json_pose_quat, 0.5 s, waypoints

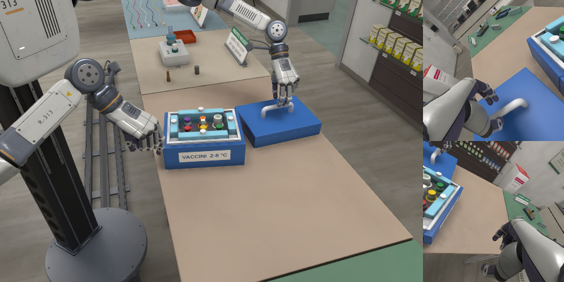R 447 -29 203, -1 0 -100, 95 32 -2, 34, tips 15 13 124, 15 80 126, 7 44 74, -10 40 66, -22 39 59. L 617 477 116, 0 0 -100, -73 69 0, 32, tips 15 -23 124, 24 -70 125, 6 -71 125, -10 -41 66, -22 -39 59. Base. Camera 892 -479 728, -38 67 -64, 87 49 -1
{"right": {"position": [0.447, -0.029, 0.203], "rotation": [0.005, -0.582, -0.813, 0.006], "gripper": 0.034, "thumb": [0.015, 0.013, 0.124], "index": [0.015, 0.080, 0.126], "middle": [0.007, 0.044, 0.074], "ring": [-0.010, 0.040, 0.066], "little": [-0.022, 0.039, 0.059]}, "left": {"position": [0.617, 0.477, 0.116], "rotation": [0.001, -0.397, 0.918, 0.001], "gripper": 0.032, "thumb": [0.015, -0.023, 0.124], "index": [0.024, -0.070, 0.125], "middle": [0.006, -0.071, 0.125], "ring": [-0.010, -0.041, 0.066], "little": [-0.022, -0.039, 0.059]}, "base": [0.000, 0.000, 0.000]}

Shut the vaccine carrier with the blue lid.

{"right": {"thumb": [0.015, 0.012, 0.124], "little": [-0.021, 0.039, 0.059]}, "left": {"position": [0.616, 0.480, 0.100], "rotation": [-0.003, -0.401, 0.916, 0.001], "gripper": 0.023, "thumb": [0.015, -0.027, 0.124], "index": [0.024, -0.065, 0.125], "middle": [0.006, -0.067, 0.125], "little": [-0.021, -0.039, 0.059]}}
